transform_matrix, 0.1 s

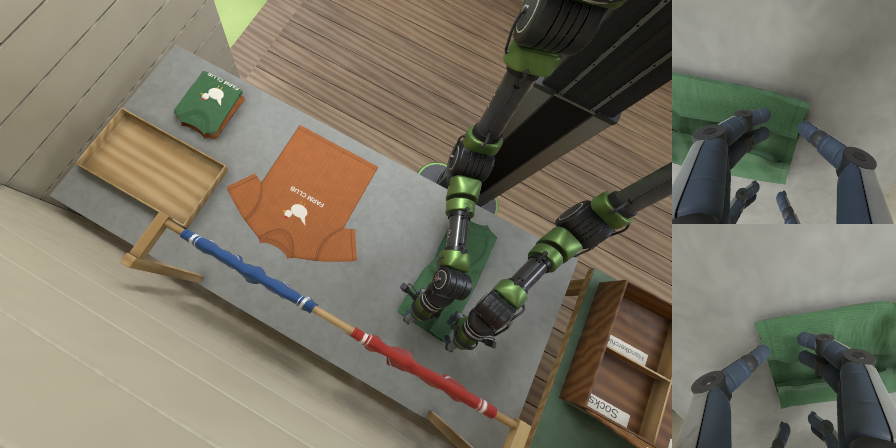R 626 -95 60, -1 1 -100, -98 17 1, 30, tips 0 -24 145, 12 23 147, -12 23 147. L 637 38 67, 0 0 -100, 100 3 0, 30, tips 0 24 145, 12 -23 147, -12 -23 146. Base. Camera 778 -353 1157, -23 -7 -97, -48 87 5
right matrix: -0.173 -0.985 -0.007 0.626 -0.985 0.173 0.015 -0.095 -0.013 0.010 -1.000 0.060; gripper: 0.030; thumb: 0.000 -0.024 0.145; index: 0.012 0.023 0.147; middle: -0.012 0.023 0.147
left matrix: -0.029 1.000 -0.003 0.637 1.000 0.029 0.005 0.038 0.005 -0.003 -1.000 0.067; gripper: 0.030; thumb: 0.000 0.024 0.145; index: 0.012 -0.023 0.147; middle: -0.012 -0.023 0.146
base: 0.000 0.000 0.000

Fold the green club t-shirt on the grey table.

right matrix: -0.056 -0.998 0.000 0.636 -0.998 0.056 0.009 -0.097 -0.009 0.000 -1.000 0.040; gripper: 0.031; thumb: 0.000 -0.024 0.146; middle: -0.012 0.023 0.148
left matrix: 0.054 0.999 0.000 0.642 0.999 -0.054 -0.002 0.025 -0.002 0.000 -1.000 0.047; gripper: 0.029; index: 0.012 -0.023 0.146; middle: -0.012 -0.022 0.146
